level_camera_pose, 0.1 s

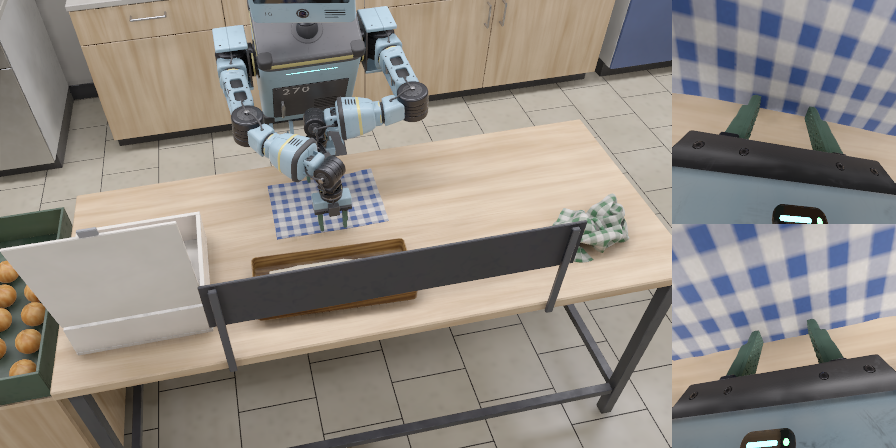R -54 1369 1341, 1 100 -1, 98 -1 19, 60. L -101 1372 1565, 2 100 -6, -98 1 -19, 60. Base. Camera 1386, -2 71 70, 100 3 0
R486842585501600499598499519060 L475843641502600494402501481060 B500500500

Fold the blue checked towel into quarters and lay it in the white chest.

R486843585 L475844641
